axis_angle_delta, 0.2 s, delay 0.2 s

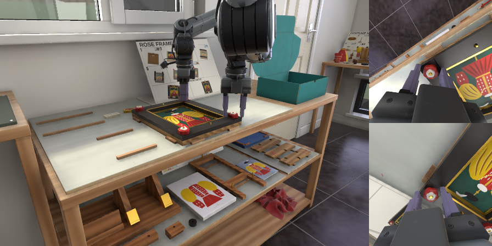R 305 -224 55, 0 0 -100, -27 96 0, 46. L 67 -82 56, 0 0 -100, 96 28 0, 46. Base. Camera -69 712 326, 35 -87 -36, -93 -37 -1

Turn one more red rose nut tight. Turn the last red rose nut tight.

right gripper: 2.2
left position: 0.0 -0.1 0.0; rotation: 0.66 -0.57 -0.49 0.6; gripper: 2.2
base: 0.0 0.0 0.0
